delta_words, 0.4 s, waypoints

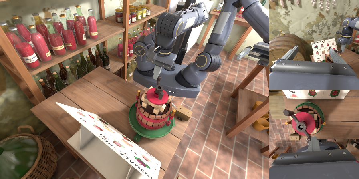R 126 390 468, -1 100 0, -87 -1 49, 0. L 450 239 393, -81 7 -59, -57 14 81, 110. Base. Camera 1439, 5 72 69, 100 -7 0

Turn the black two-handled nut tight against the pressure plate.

R right 64 down 1 near 32 tipaway 0 L right 0
